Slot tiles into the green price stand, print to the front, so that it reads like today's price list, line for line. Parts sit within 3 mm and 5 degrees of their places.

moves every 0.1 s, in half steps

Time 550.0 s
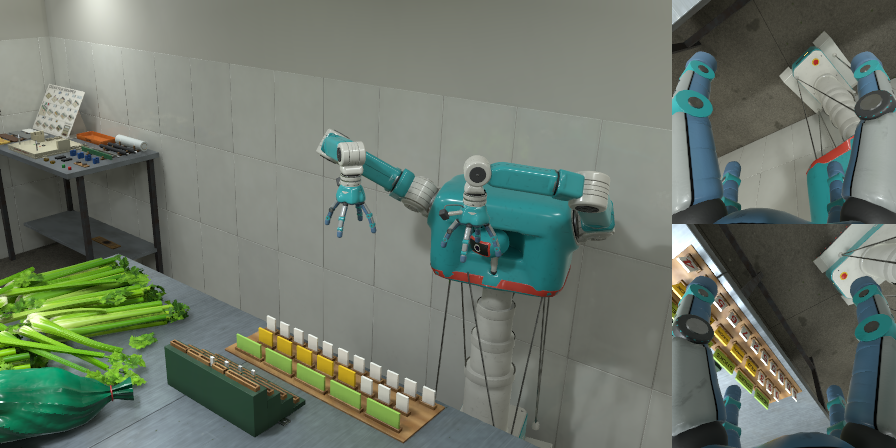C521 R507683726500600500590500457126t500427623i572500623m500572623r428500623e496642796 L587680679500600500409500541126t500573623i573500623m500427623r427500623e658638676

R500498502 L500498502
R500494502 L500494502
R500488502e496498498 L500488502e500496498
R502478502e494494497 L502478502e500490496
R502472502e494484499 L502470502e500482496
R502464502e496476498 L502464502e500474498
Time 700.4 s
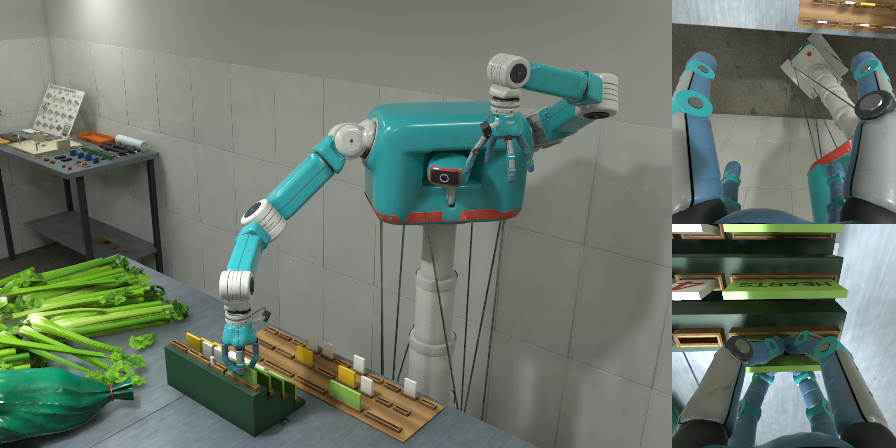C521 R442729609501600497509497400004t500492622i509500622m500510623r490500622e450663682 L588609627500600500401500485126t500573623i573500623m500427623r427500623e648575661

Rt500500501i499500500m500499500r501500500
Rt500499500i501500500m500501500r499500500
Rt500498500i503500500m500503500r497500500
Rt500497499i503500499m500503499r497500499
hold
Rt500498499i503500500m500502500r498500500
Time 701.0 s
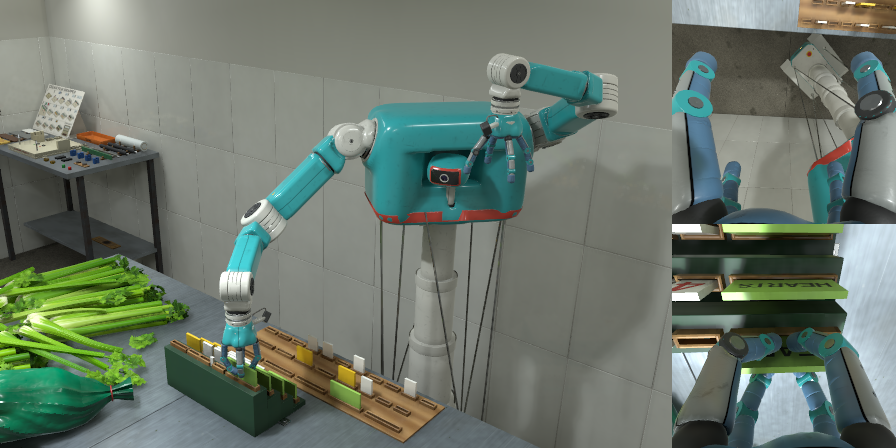C521 R442729609501600497509497400012t500488623i512500622m500514623r486500623e450663682 L588609626500600500401500485126t500573623i573500623m500427623r427500623e648575661

Ri502500500m500501500
Ri501500500r500500501
Rt500499501i501500501m500501500
Rr499500500
Rt500498501
hold
R500486502t500491500i508500500m500508500r492500500
R500466502t500490500i510500500m500510500r490500500
R500444502i509500500m500509500
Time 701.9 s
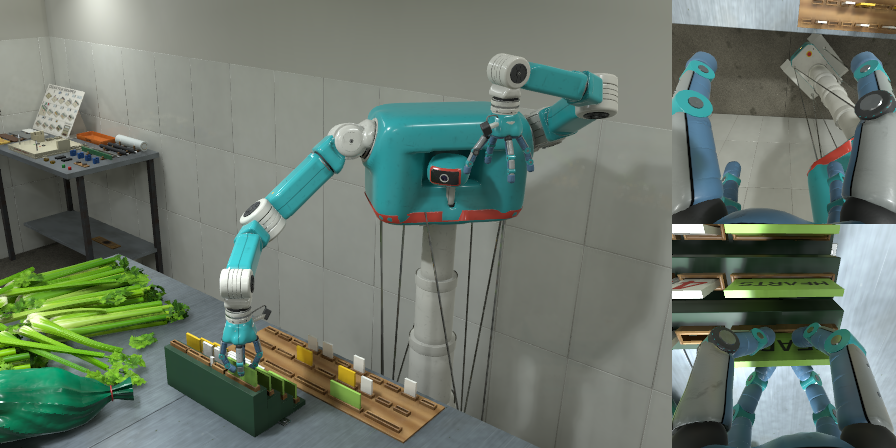C521 R442727609501600497509497400024t500481623i518500623m500518623r481500623e449662682 L588609626500600500401500485126t500573623i573500623m500427623r427500623e648575661

R500426504502500500500t500496500
R508432521
R522456550
R533488573
R536514584
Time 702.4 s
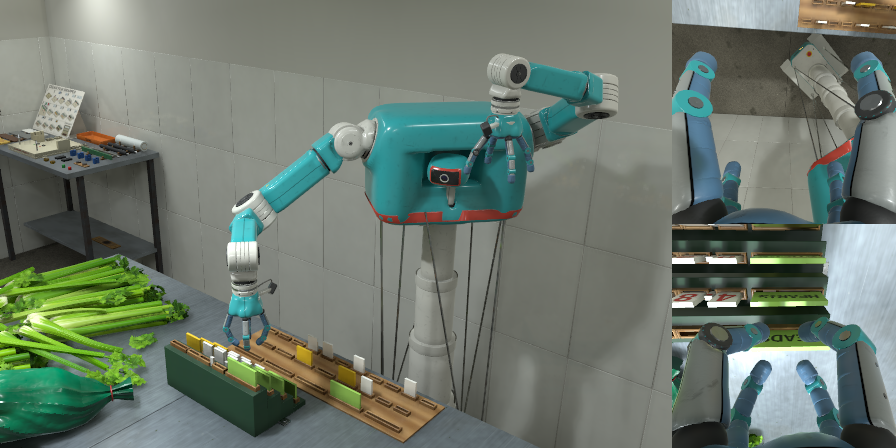C521 R446714618500600498509498400037t500475623i525500623m500525623r475500623e443659692 L588609626500600500401500485126t500573623i573500623m500427623r427500623e648575661

R538530588502500500500
R540536588
R540536586
R540536588
R540534588502500500500
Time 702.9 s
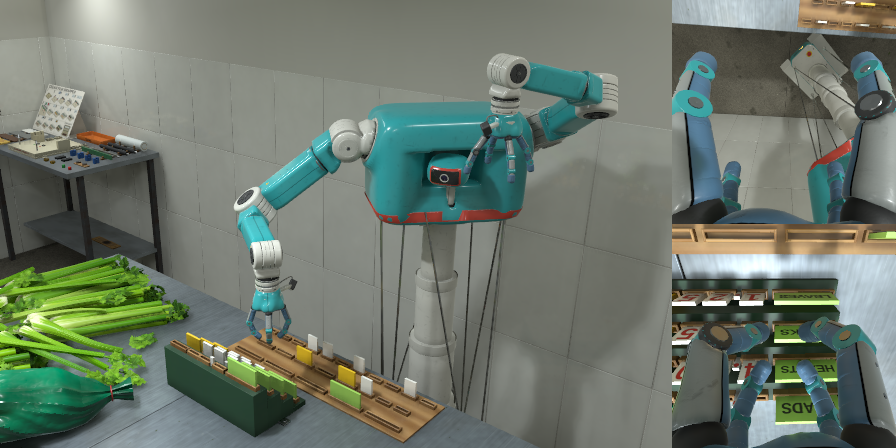C521 R457723641500600498509498400037t500475623i525500623m500526623r475500623e442664713 L588609626500600500401500485126t500573623i573500623m500427623r427500623e648575661

R540534588
R540536588
R538536586
R540536588
R540536588502500500500
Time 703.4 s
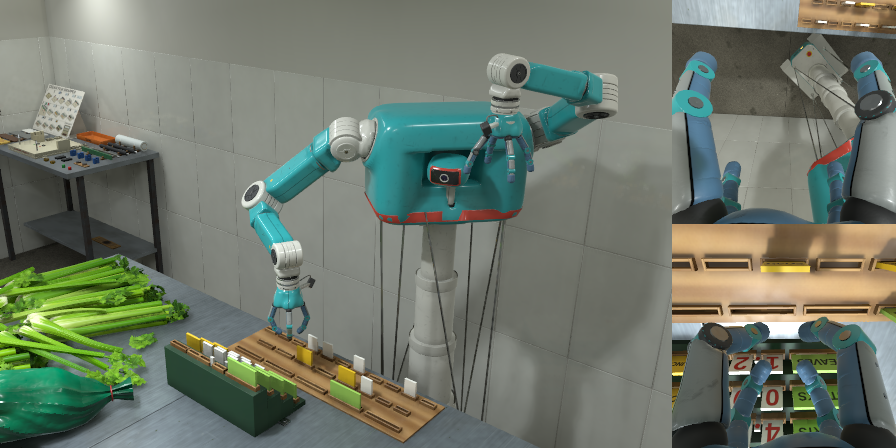C521 R468733665500600499509499400037t500475623i525500623m500526623r475500623e445666733 L588609627500600500401500485126t500573623i573500623m500427623r427500623e648575661

R538534582
R535530575
R529524563
R522518552
R514512533
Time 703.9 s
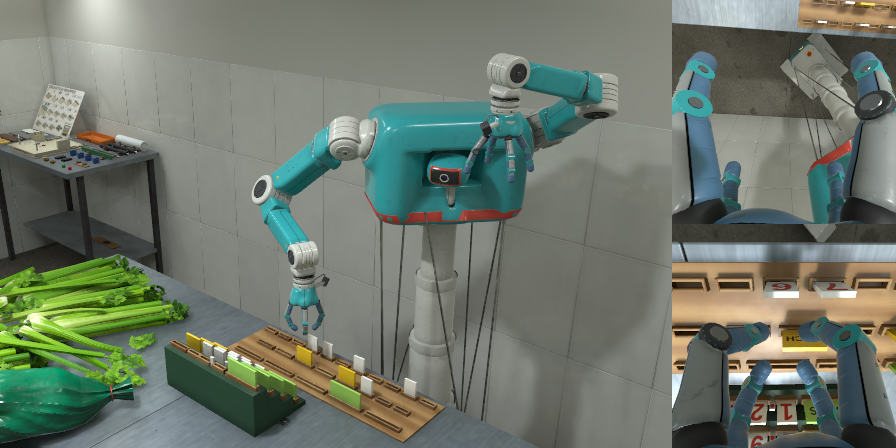C521 R477741683500600500509500400037t500475623i525500623m500526623r475500623e450665747 L588609627500600500401500485126t500573623i573500623m500427623r427500623e648575661

R508504515
hold
R500498500
hold
R505512509t500505500i495500500m500495500r504500500
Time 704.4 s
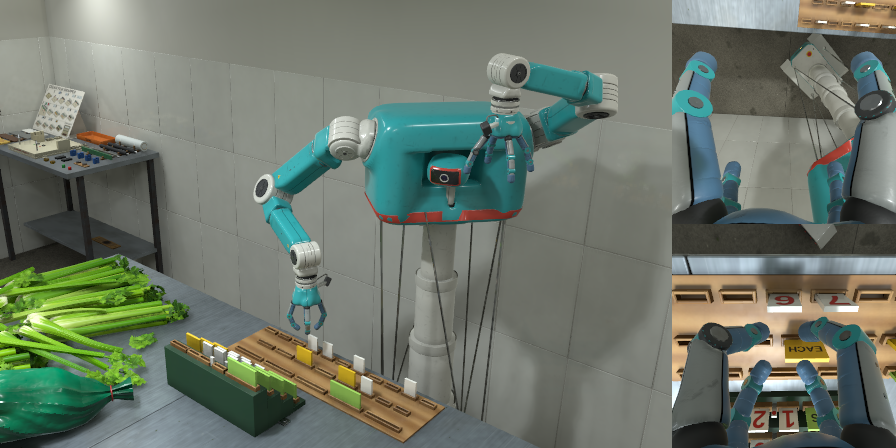C521 R478742685501600500509500400037t500475623i525500623m500525623r475500623e451665749 L588609627500600500401500485126t500573623i573500623m500427623r427500623e648575661

R517536524
R521548528i495500500m500495500r505500500
R514544518500500502500t500505500i495500500m500495500r505500500
R507536507i495500500m500495500r505500500
R502528502t500504500i495500500m500495500r505500500
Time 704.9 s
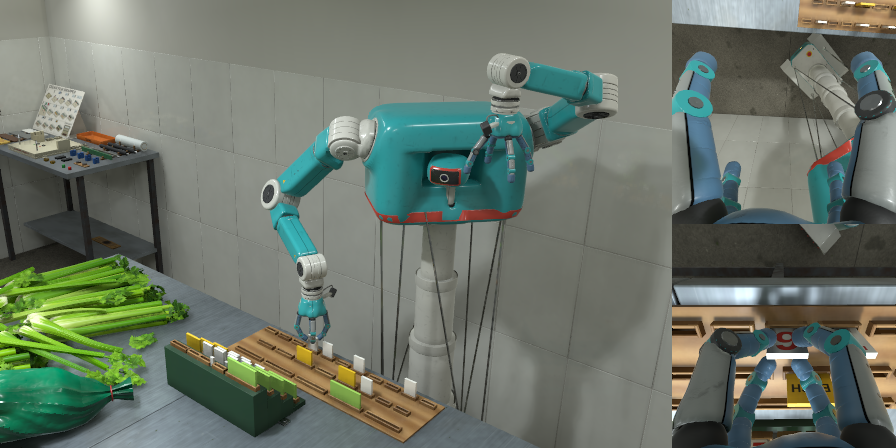C521 R481753690500600500509500400022t500482623i518500623m500518623r482500623e456669750 L588609627500600500401500485126t500573623i573500623m500427623r427500623e648575661

R500516500t500505500i495500500m500495500r505500500
R498506502i494500500m500495500r505500500
R500500502t500505500i494500500m500495500r505500500
Rt500505500i494500500m500494500r505500500
R500498500t500505500i494500500m500494500r505500500
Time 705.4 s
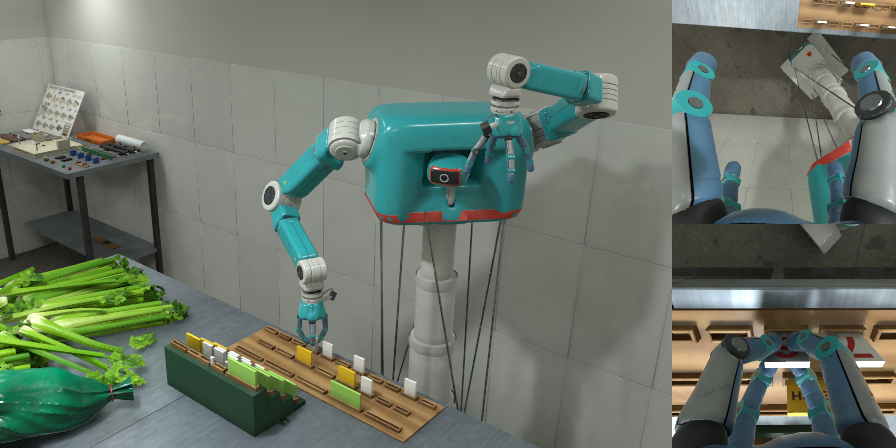C521 R481755690500600500509500400011t500488623i512500624m500513624r487500624e457670750 L588609627500600500401500485126t500573623i573500623m500427623r427500623e648575661

Rt500505497i490500495m500490495r509500495
R500490500t500517488i473500480m500473480r526500481
R500474500t500527477i462500462m500462462r537500464
R496454498t500528476i461500458m500461459r537500462
R493440495
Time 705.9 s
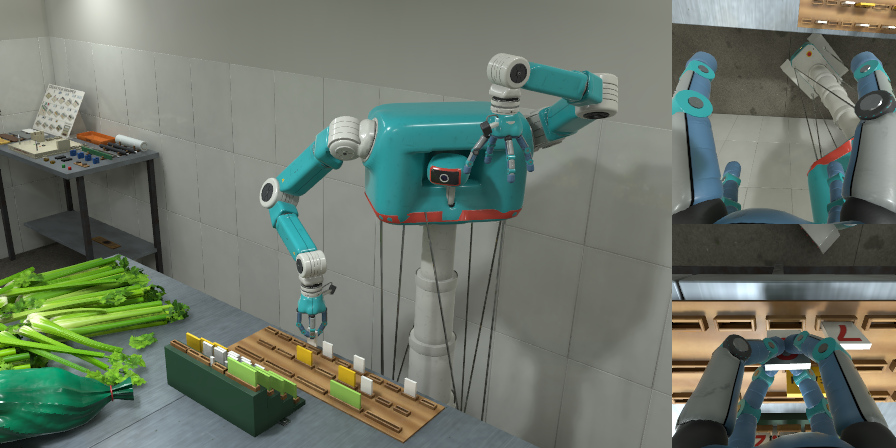C521 R481748689500600500509500400004t500492621i509500623m500510623r490500622e455668751 L588609627500600500401500485126t500573623i573500623m500427623r427500623e648575661

R482432480498500498500t500526478m500462460r537500463
R465430458
R451438441
R444450430498498500500
R439460425
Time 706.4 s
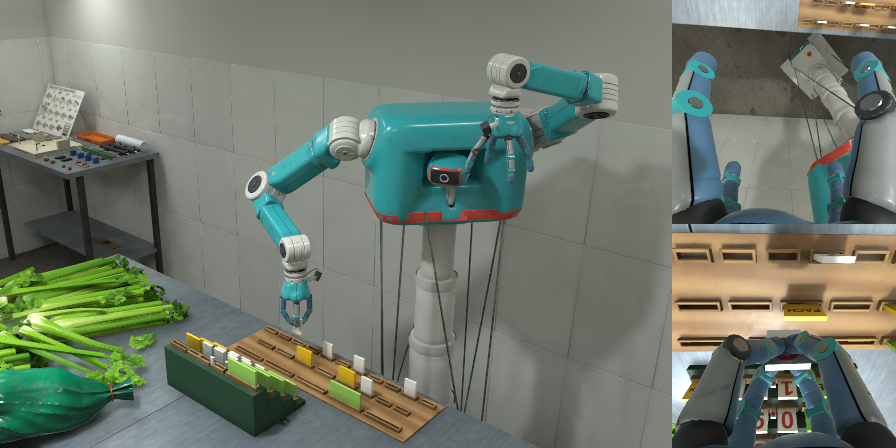C521 R469733675500600498510498400004t500492621i509500623m500510623r490500622e446662744 L588609627500600500401500485126t500573623i573500623m500427623r427500623e648575661

R437468423
R437470423498500498500
R437470423
R437470423498500500500
R437472423498500500500
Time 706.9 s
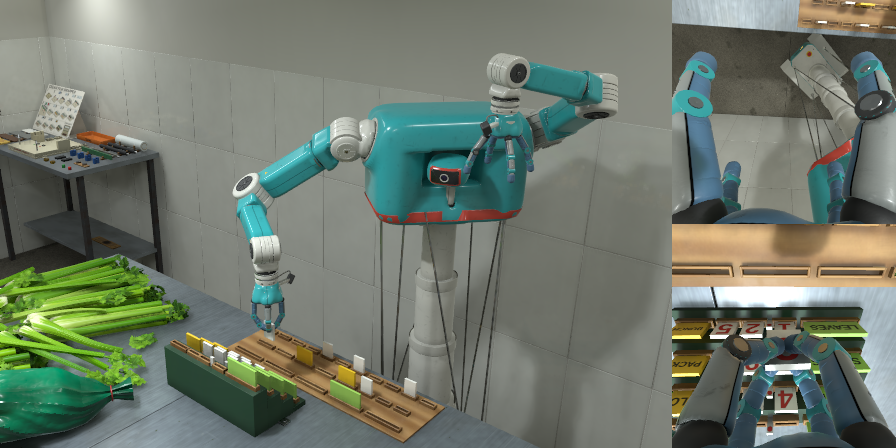C521 R452726654501600497510497401004t500492621i509500623m500510623r490500622e439659727 L588609627500600500401500485126t500573623i573500623m500427623r427500623e649575661

R437472423498500500500
R435470423
R435472423498500500500
R437472423496500500500
R441476426
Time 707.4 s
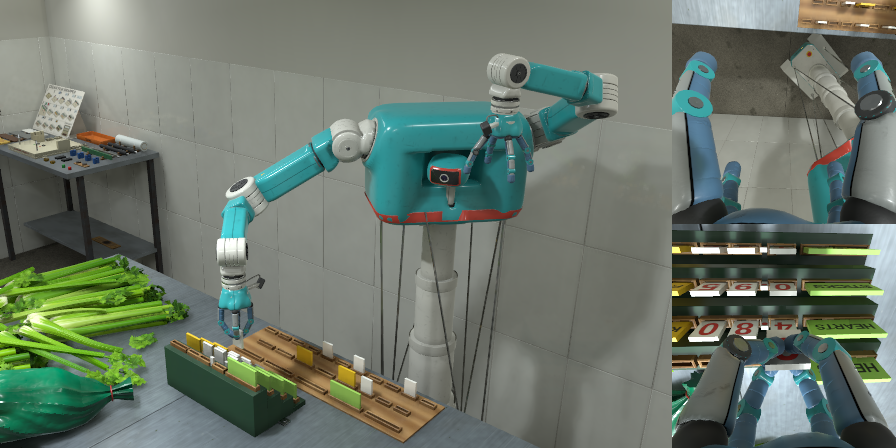C521 R435719633501600495509495401004t500492621i509500623m500510623r490500622e437656709 L588609627500600500401500485126t500573623i573500623m500427623r427500623e649575661

R446482436
R458492450498498500500
R472506467t500525479i461500458m500462459r537500464
R484510484
R493504495
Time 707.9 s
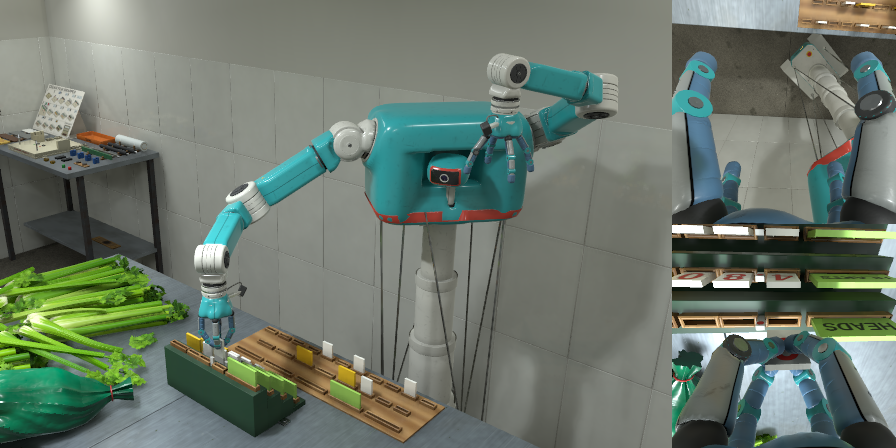C521 R426719623502600495510495401004t500492621i509500623m500510623r490500622e439655696 L588609626500600500401500485126t500573623i573500623m500427623r427500623e649575661

hold
hold
R500518502
R500536502500502498500
R502532502
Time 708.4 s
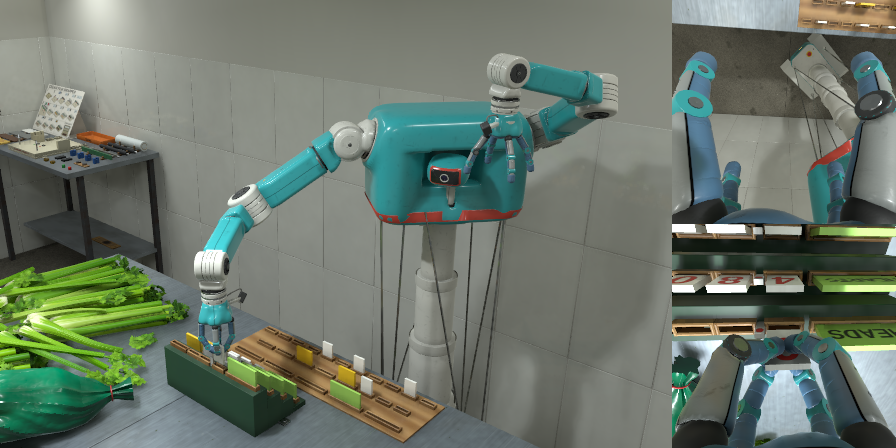C521 R426724623502600495510495401004t500492621i509500623m500510623r490500622e440657695 L588609627500600500401500485126t500573623i573500623m500427623r427500623e648575661

R500520500
R500518500
R500518502
R500510502
hold
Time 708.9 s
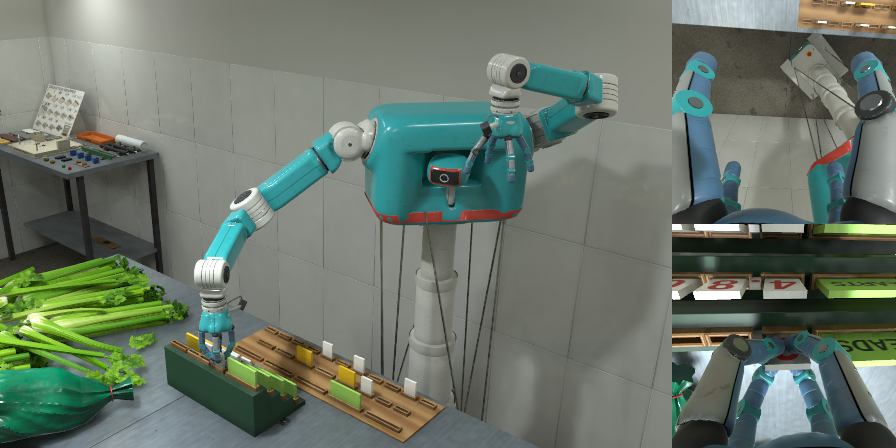C521 R426728623502600495510494401004t500492621i509500623m500510623r490500622e442659694 L588609627500600500401500485126t500573623i573500623m500427623r427500623e648575661

Rt500525480i461501457m500461458r536501464
hold
Rt500519486i467501470m500467471r530501475
Rt500507496i486500492m500487492r512500493
Rt500499500i501500500m500501500r499500500
Rt500498500i502500500m500502500r498500500
R500500502t500497500i503500500m500503500r497500500
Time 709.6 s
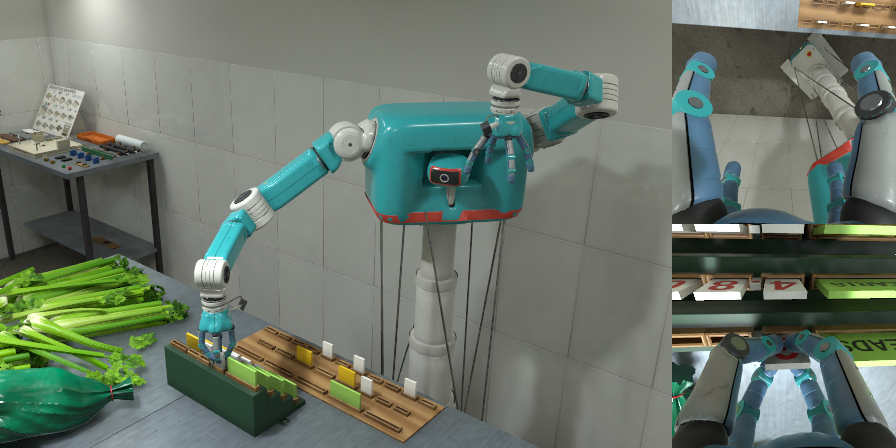C521 R426728623502600495510495401009t500489622i511500624m500512623r488500622e442659694 L588609627500600500401500485126t500573623i573500623m500427623r427500623e648575661

hold
hold
Rt500500499i501500499
Ri501500500
hold
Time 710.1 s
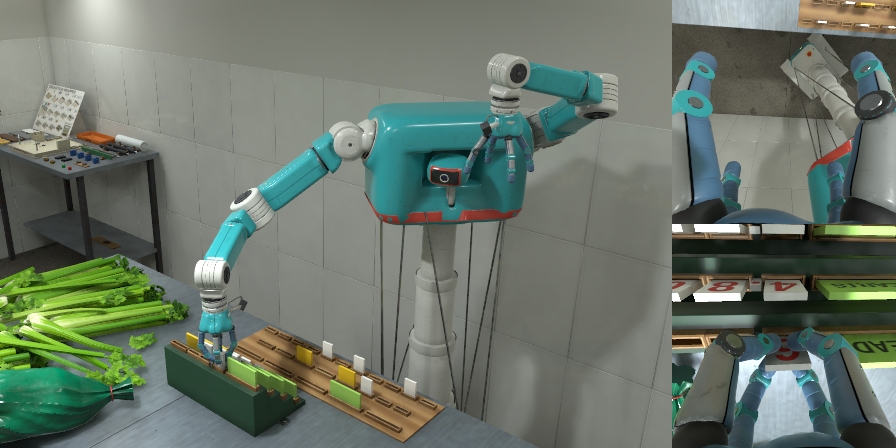C521 R426729623502600495510495401013t500487621i513500623m500514623r486500622e442659694 L588609627500600500401500485126t500573623i573500623m500427623r427500623e648575661

hold
R500474502t500496501i506500500m500505500r496500500
R500448502t500488502i512500500m500512500r489500501
R502428502
R511424507t500492501r492500501
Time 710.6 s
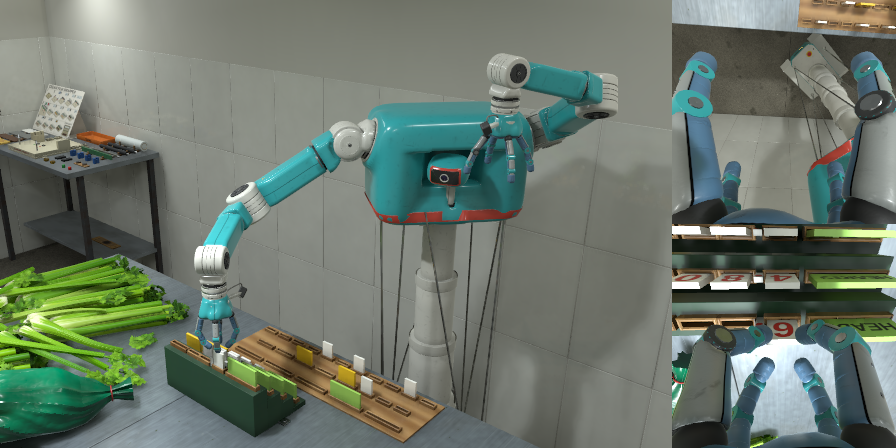C521 R427718623502600494509494401033t500477623i523500623m500523623r477500623e439655696 L588609627500600500401500485126t500573623i573500623m500427623r427500623e648575661

R538446518502500500500
R568478530r498500500
R585508539502500500500
R591526540502500500500e514534533
R593536542
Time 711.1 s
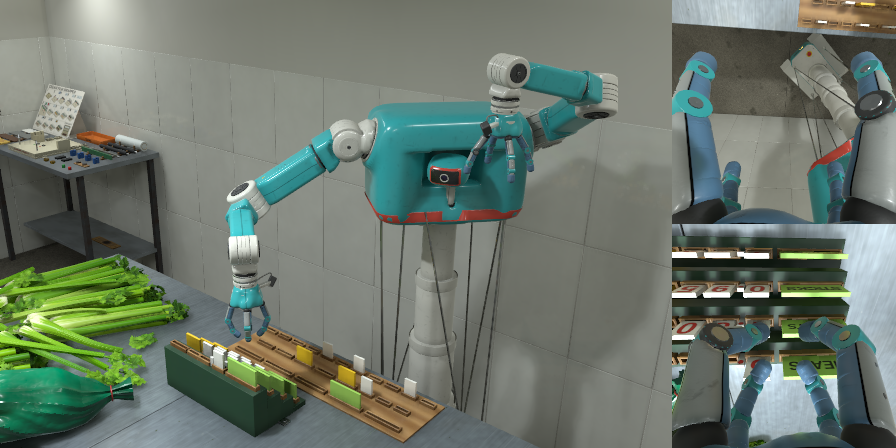C521 R447717631501600496510496401037t500475623i525500623m500526623r475500623e438657704 L588609627500600500401500485126t500573623i573500623m500427623r427500623e648575661

R593536542502500500500
R595536541
R595534541502502500500
R593534542502502500500
R593536540502500500500
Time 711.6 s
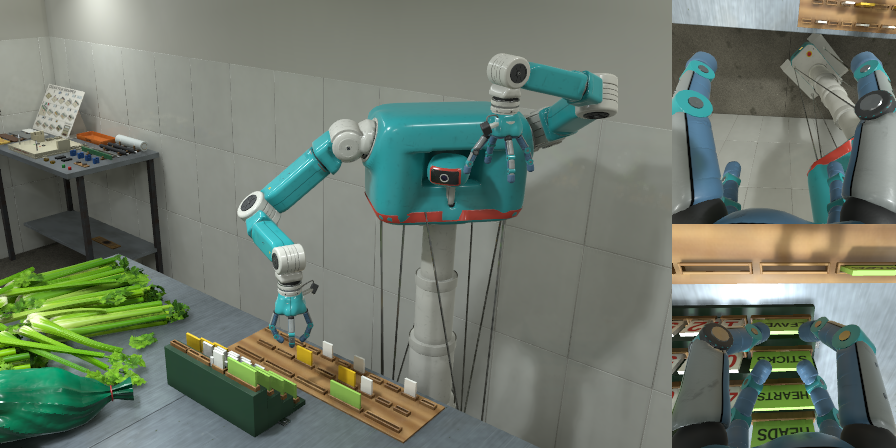C521 R472727642501600497509497400037t500475623i525500623m500526623r475500623e444667710 L588609627500600500401500485126t500573623i573500623m500427623r427500623e648575661

R593536540502500500500
R593534542502500502500
R593534542502500502500
R591534540502500500500
R585532537
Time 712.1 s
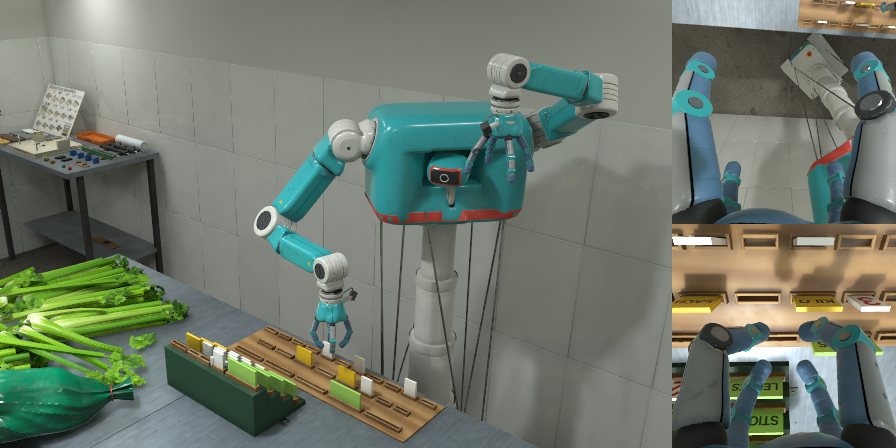C521 R497737653500600499509499400037t500475623i525500623m500526623r475500623e455677712 L588609627500600500401500485126t500573623i573500623m500427623r427500623e648575661

R574528532502500500500
R561522525
R545516521
R524508513
hold
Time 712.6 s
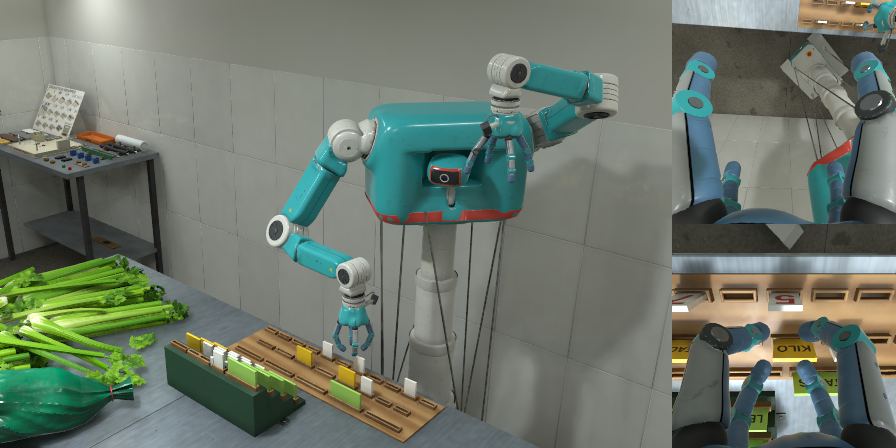C521 R509742658500600500509500400037t500475623i525500623m500526623r475500623e463683713 L588609627500600500401500485126t500573623i573500623m500427623r427500623e648575661

R500498502
hold
R502502504t500504500i495500500m500495500r505500500
R514522517t500505500
R523544528t500505500i494500500m500494500r506500500
R519548524t500505500i494500500m500494500r506500500
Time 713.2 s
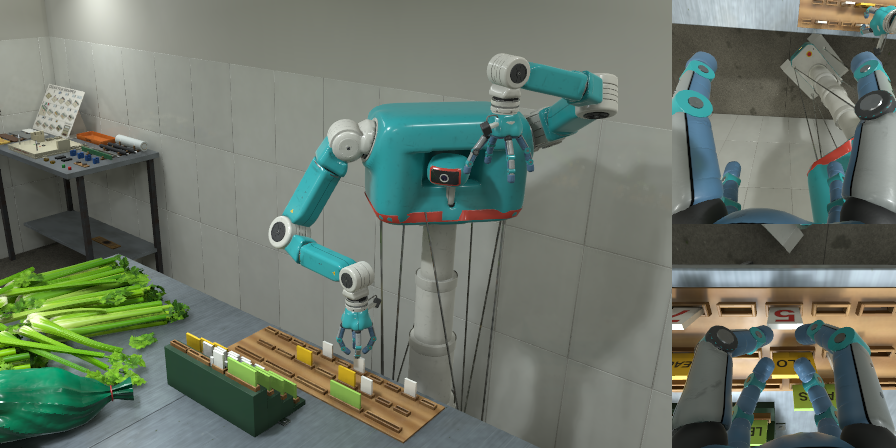C521 R511745660500600500509500400030t500479623i522500623m500522623r478500623e465685715 L588609626500600500401500485126t500573623i573500623m500427623r427500623e648575661

R512540513t500505500i494500500m500494500r506500500
R502532504t500505500i494500500m500494500r506500500
R500524502t500505500i494500500m500494500r506500500
Rt500505500i494500500m500494500r506500500
R500502500t500505500i494500499m500494499r506500499
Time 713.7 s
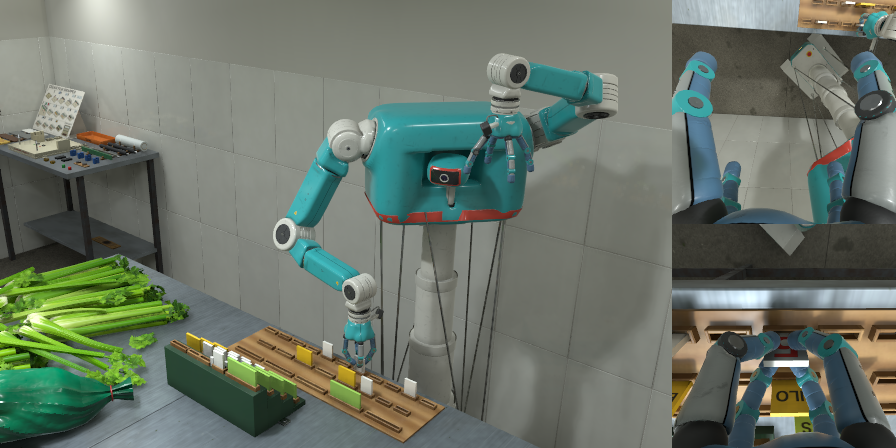C521 R513755662500600500509500400013t500487623i513500624m500513624r487500624e468686717 L588609627500600500401500485126t500573623i573500623m500427623r427500623e648575661

Rt500505500i493500499m500493499r507500499
Rt500507496i489500494m500489494r511500494
Rt500518487i473500480m500473480r527500480
R500496502t500527476i462500462m500462462r538500462
R500480502t500528476i461500460m500462460r538500460
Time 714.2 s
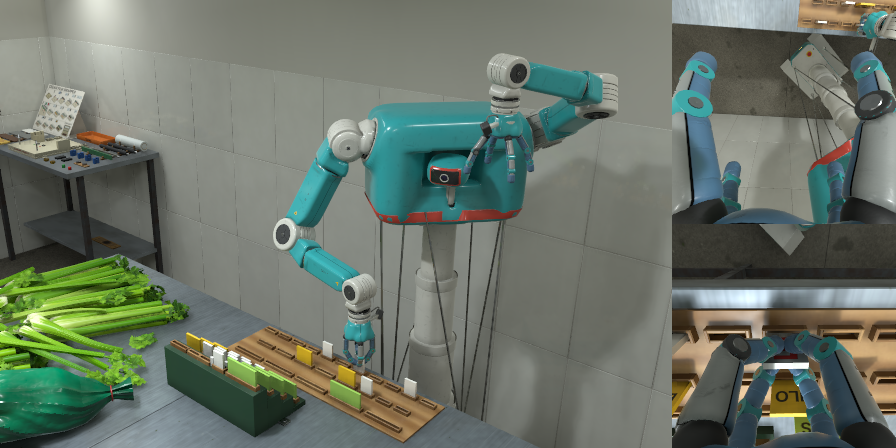C521 R513755662500600500509500400005t500491622i509500623m500509623r491500623e468686716 L588609627500600500401500485126t500573623i573500623m500427623r427500623e648575661

R498462502t500527477m500462460
R488444499t500526478i461500459
R473434493i462500460
R446434484
R423440477498500500500
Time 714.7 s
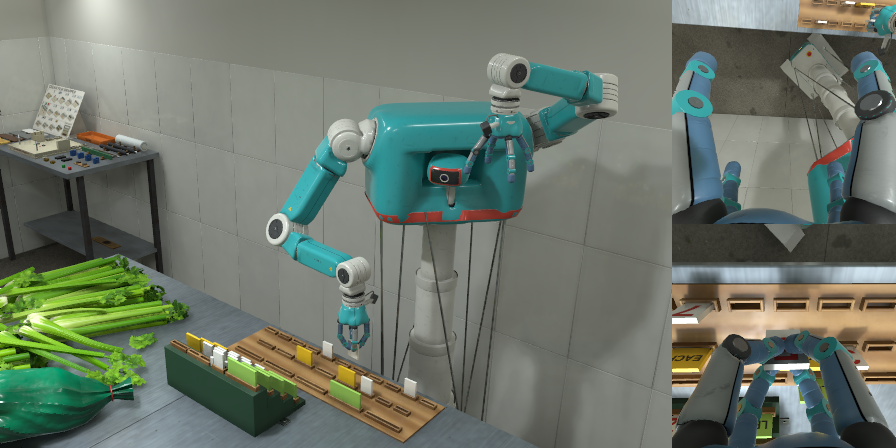C521 R507741660500600500509500400005t500491621i509500623m500509623r491500622e461682716 L588609627500600500401500485126t500573623i573500623m500427623r427500623e648575661

R408448470
R402456469498498498500
R400462469
R398464468498500500500
R400464467
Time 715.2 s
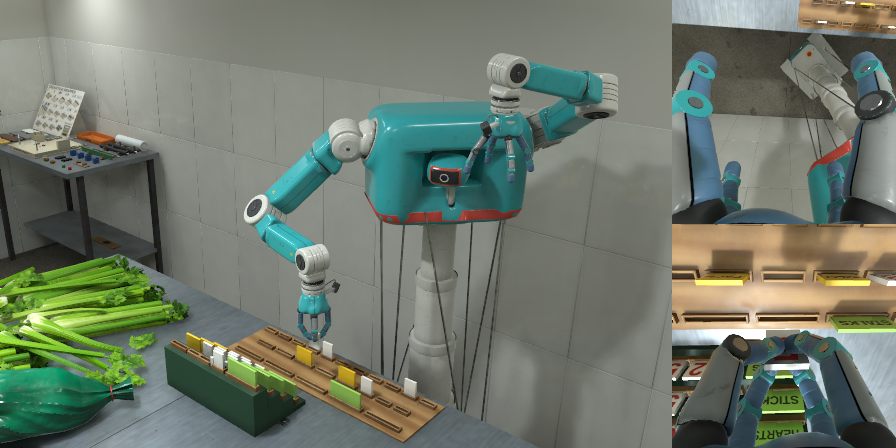C521 R481730652501600498509498400005t500491621i509500623m500509623r491500622e446670717 L588609627500600500401500485126t500573623i573500623m500427623r427500623e648575661

R400466469498500500500
R400466467
R398464468498500500500
R398464468
R398464470498500500500
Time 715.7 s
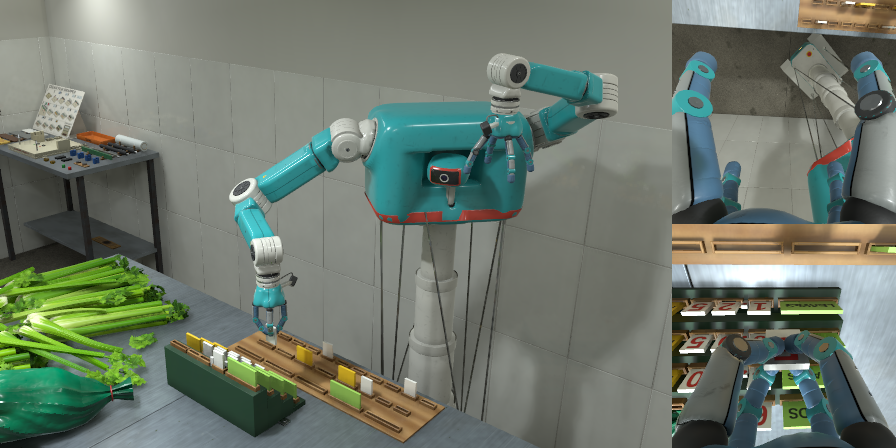C521 R453721643501600497509497400005t500491621i509500623m500509623r491500622e437658715 L588609627500600500401500485126t500573623i573500623m500427623r427500623e649575661

R400464467
R400464467498498502500
R400464467
R402470469498500500500
R414490474
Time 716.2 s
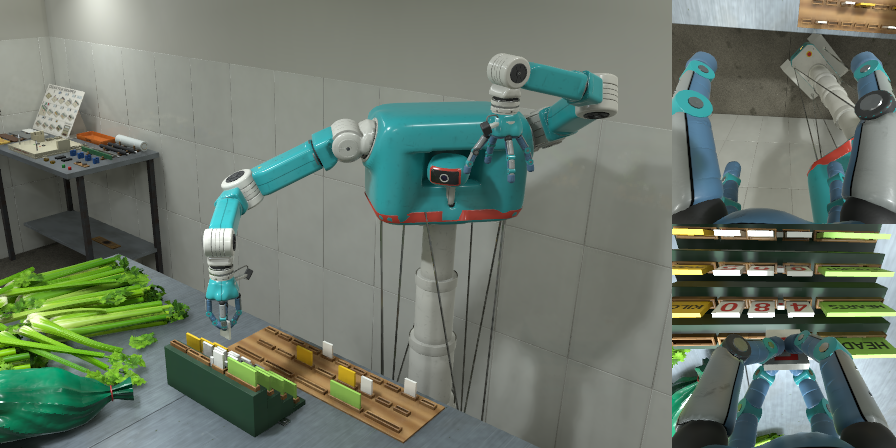C521 R426713634501600496510496401005t500491621i509500623m500509623r491500622e433649708 L588609627500600500401500485126t500573623i573500623m500427623r427500623e649575661

R431514480496500500500
R460532488
R486536498
R496522502t500525479i461501459
hold
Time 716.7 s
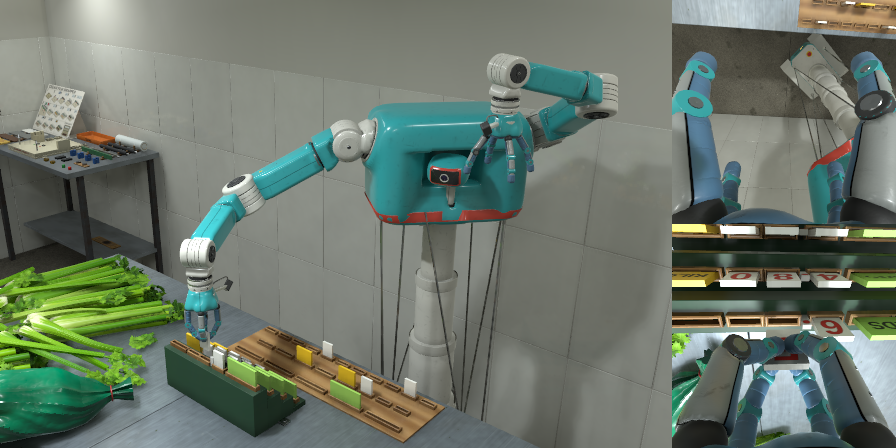C521 R416719632501600494510494401005t500491621i509500623m500509623r491500622e435652703 L588609626500600500401500485126t500573623i573500623m500427623r427500623e649575661

hold
hold
R502518500
R502536498500500498500
R502534498
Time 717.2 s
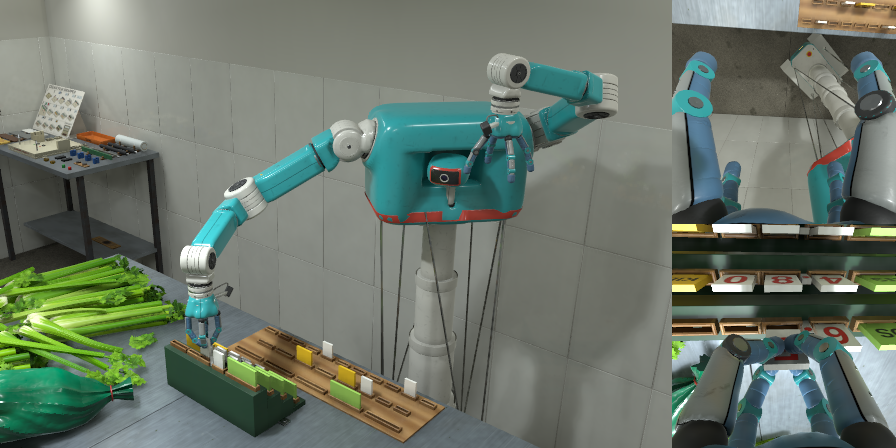C521 R417724631502600494510494401005t500491621i509500623m500509623r491500622e437654702 L588609627500600500401500485126t500573623i573500623m500427623r427500623e648575661

R500520500
R500516502
R500516504
R500510502
R500504502
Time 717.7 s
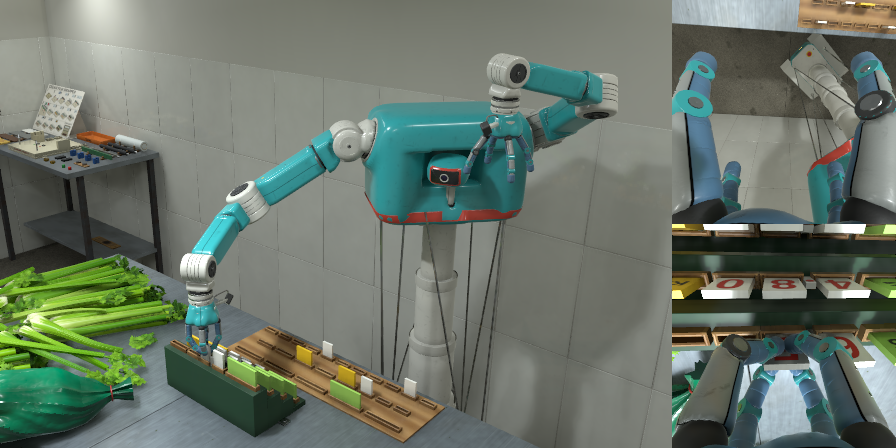C521 R417728631502600494510494401005t500491621i509500623m500510623r491500622e438656700 L588609627500600500401500485126t500573623i573500623m500427623r427500623e648575661

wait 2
Rt500520486i467501471m500467472r532501473
Rt500507496i487500493m500487493r513500493
Rt500499500i501500500m500501500r499500500
Rt500498500i502500500m500502500r498500500
R500500502t500497500i503500500m500503500r497500500
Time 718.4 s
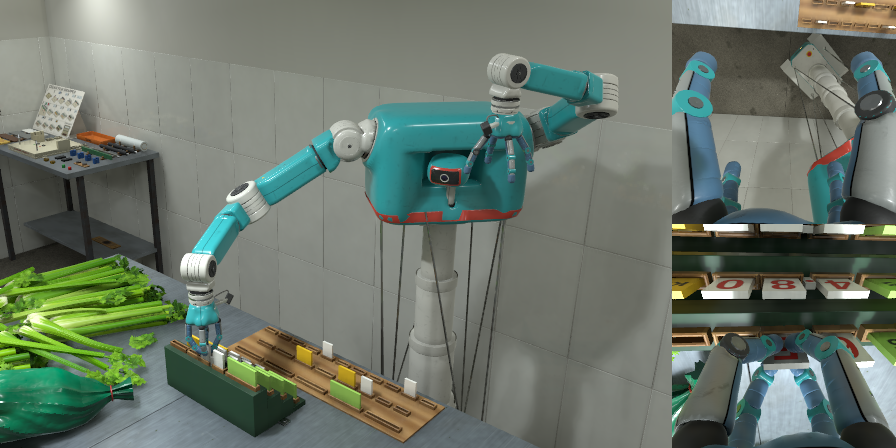C521 R417728631502600494510494401009t500489622i511500623m500512623r489500623e438656700 L588609627500600500401500485126t500573623i573500623m500427623r427500623e648575661

hold
Rt500499499r499500499
Ri501500499m500501499
hold
hold
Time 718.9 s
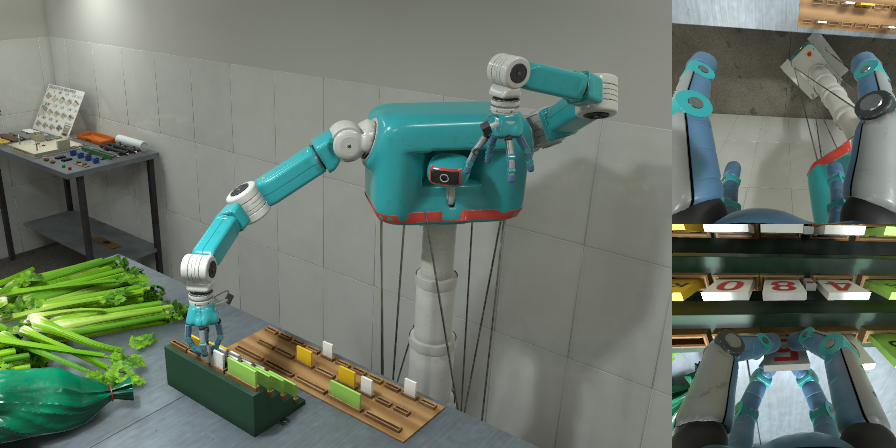C521 R417729631502600494510494401013t500487621i513500622m500514622r487500622e438656700 L588609627500600500401500485126t500573623i573500623m500427623r427500623e648575661

hold
hold
R500474502t500490502i511500501m500510501r489500501
R500450502t500487502i512500501m500511501r488500501
R502430502t500490502m500510501
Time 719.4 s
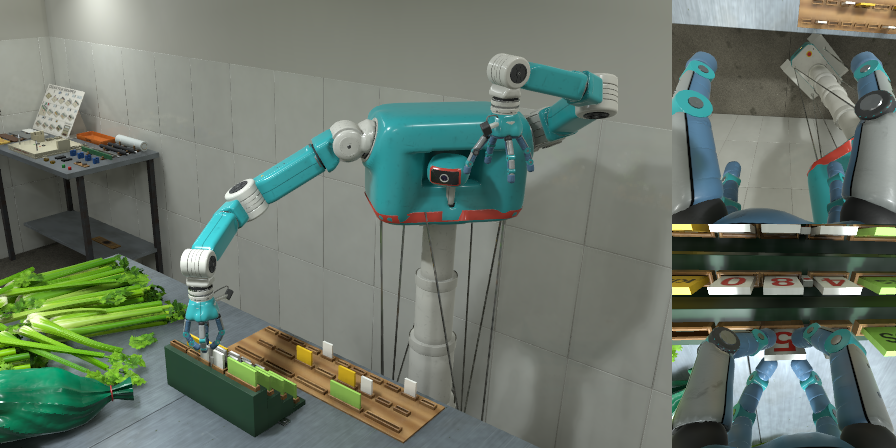C521 R417724631502600494510494401028t500479623i520500623m500520623r480500623e437654702 L588609626500600500401500485126t500573623i573500623m500427623r427500623e648575661

R510424501t500496500
R540440501502500500500t500499500
R572468500
R593498501502500500500t500499500r499500500
R601516502502500500500
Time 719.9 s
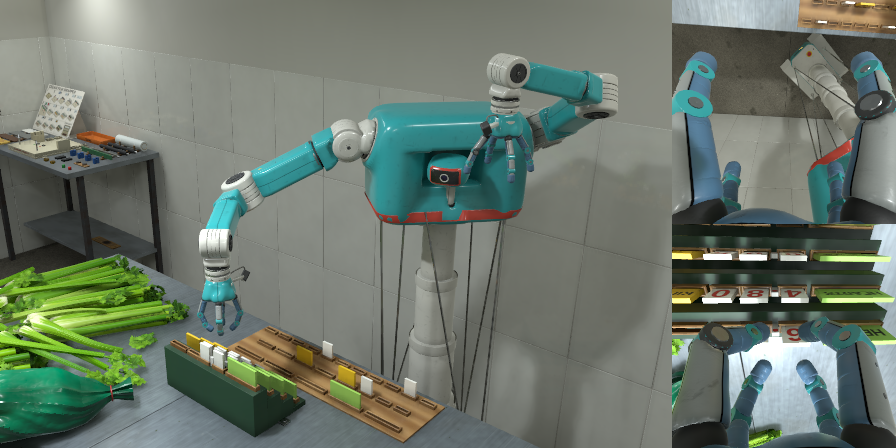C521 R427712631501600495510495401037t500475623i525500623m500525624r475500623e434651705 L588609627500600500401500485126t500573623i573500623m500427623r427500623e648575661

R603524502502500500500e520538498
R603524500e525542491
R603524500502500500500
R603526500
R605526500502502500500
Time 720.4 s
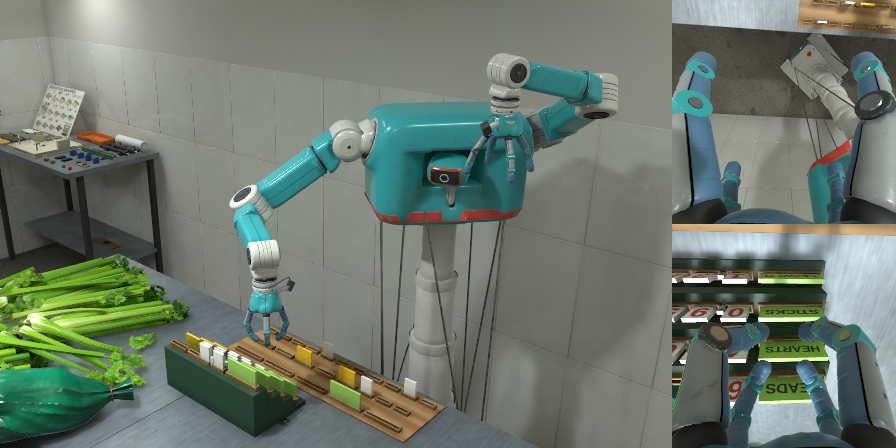C521 R458720631501600497510496401038t500474623i525500623m500526624r474500623e441661703 L588609627500600500401500485126t500573623i573500623m500427623r427500623e648575661

R603524502
R603524502
R603524502502500500500
R603524500
R603526500
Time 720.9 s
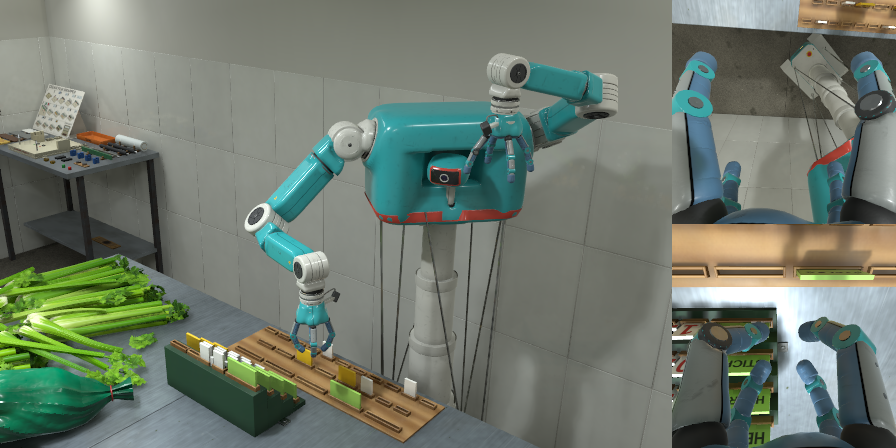C521 R486727631500600498509498400038t500474623i525500623m500526624r474500623e452672696 L588609627500600500401500485126t500573623i573500623m500427623r427500623e648575661

R603526502502500500500
R603524502
R605524502
R605524502502500500500
R603524500
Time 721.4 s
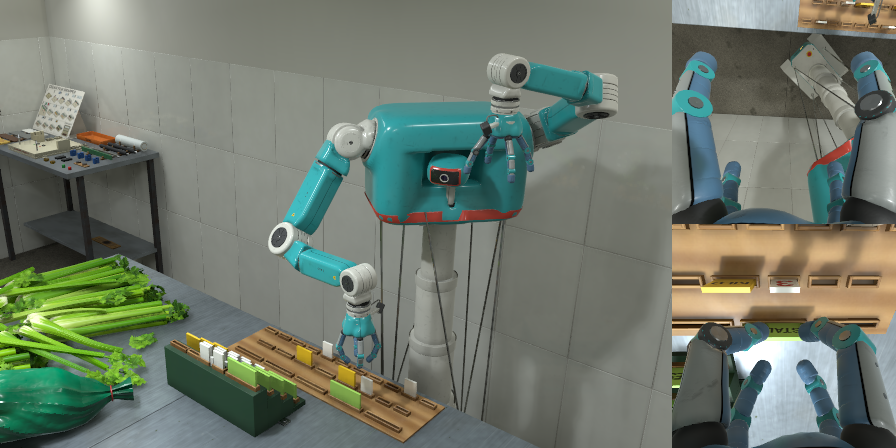C521 R511734631500600499509499400038t500474623i525500623m500526624r474500623e469681688 L588609627500600500401500485126t500573623i573500623m500427623r427500623e648575661

R601524500
R593522501
R583520503502500500500
R567514502
R550510500
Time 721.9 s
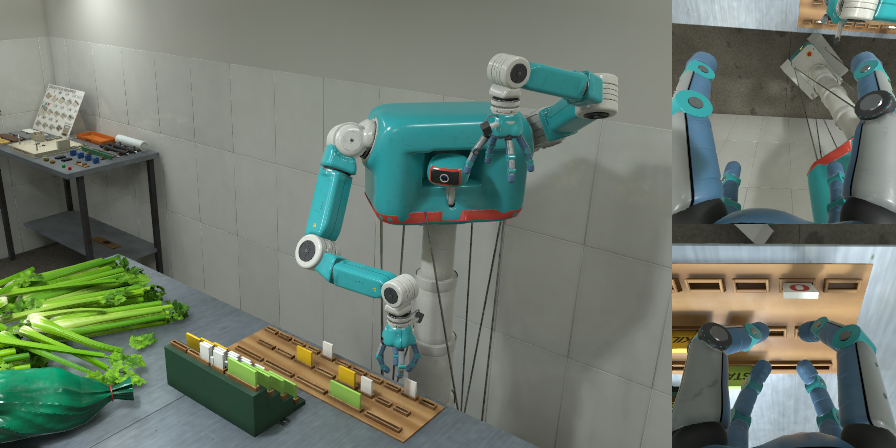C521 R537741630500600500509501400038t500474623i525500623m500526624r474500623e487685681 L588609627500600500401500485126t500573623i573500623m500427623r427500623e648575661

R528504501
hold
hold
hold
R510524515t500504500i496500500m500495500r505500500
